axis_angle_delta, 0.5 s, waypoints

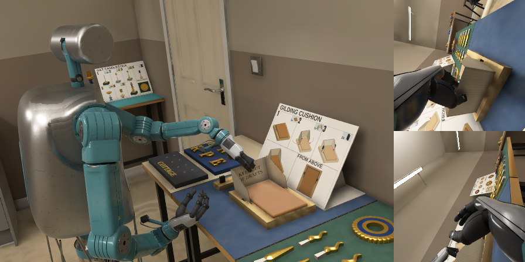R 340 -167 911, 70 31 65, 32 -94 10, 24, tips 15 27 124, 22 66 126, 4 66 125. L 592 -91 903, 54 -19 -82, 12 98 -15, 0, tips 15 -40 124, 21 -52 126, 4 -52 124. Base. Camera -104 -1216 1519, 39 86 -32, 89 -44 -11

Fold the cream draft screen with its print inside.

right position: 0.0 0.0 0.0; gripper: 2.5; thumb: 0.0 -0.1 0.0; index: 0.0 -0.1 0.0; middle: 0.0 0.0 0.0
left position: 0.7 -0.2 -0.3; rotation: 0.51 0.86 -0.01 2.5; thumb: 0.2 -1.1 -0.4; index: -0.1 0.9 -0.3; middle: 0.0 0.4 -0.2
